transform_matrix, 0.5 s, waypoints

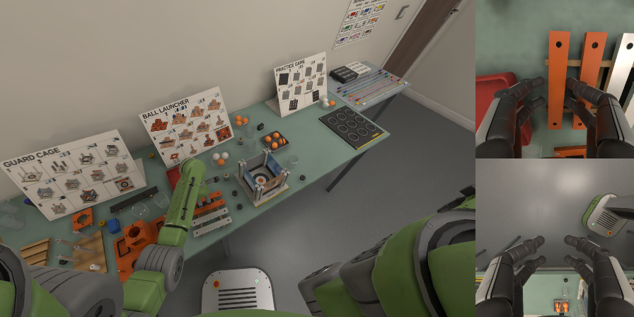R 228 -613 298, 0 0 -100, -47 88 0, 29, tips 19 -23 146, 18 23 147, -18 23 147, -18 -23 147. L 466 133 23, 0 0 -100, -95 -32 0, 31, tips 18 24 146, 18 -23 147, -18 -23 147, -18 23 147. Base. Camera 105 -7 832, 58 -4 -81, -6 -100 0
right matrix: -0.883 -0.469 -0.001 0.228 -0.469 0.883 0.002 -0.613 0.000 0.002 -1.000 0.298; gripper: 0.029; thumb: 0.019 -0.023 0.146; index: 0.018 0.023 0.147; middle: -0.018 0.023 0.147; ring: -0.018 -0.023 0.147
left matrix: 0.316 -0.949 -0.001 0.466 -0.949 -0.316 -0.001 0.133 0.001 0.001 -1.000 0.023; gripper: 0.031; thumb: 0.018 0.024 0.146; index: 0.018 -0.023 0.147; middle: -0.018 -0.023 0.147; ring: -0.018 0.023 0.147
base: 0.000 0.000 0.000

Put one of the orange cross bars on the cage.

right matrix: -0.883 -0.469 -0.001 0.229 -0.469 0.883 0.002 -0.614 0.000 0.002 -1.000 0.298; gripper: 0.030; thumb: 0.018 -0.023 0.147; middle: -0.018 0.023 0.146
left matrix: 0.316 -0.949 0.001 0.466 -0.949 -0.316 -0.002 0.131 0.002 -0.001 -1.000 0.021; gripper: 0.021; thumb: 0.018 0.020 0.146; index: 0.018 -0.017 0.147; middle: -0.018 -0.018 0.147; ring: -0.018 0.018 0.146
